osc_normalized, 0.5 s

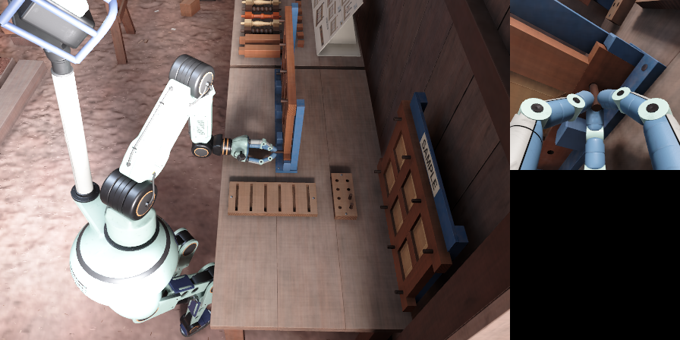R 478 -30 43, 75 -65 -12, -9 8 -99, 3, tips 0 -10 146, 10 6 146, -7 4 145. Base. Camera -199 -757 1289, 37 46 -81, 77 -63 0

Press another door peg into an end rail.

[0.029, -0.023, 0.001, 0.000, 0.000, 0.000, 0.89, 0.000, 0.000, 0.000, 0.000, 0.000, 0.000, 0.000, 0.000, 0.000, 0.000, 0.000, 0.000]
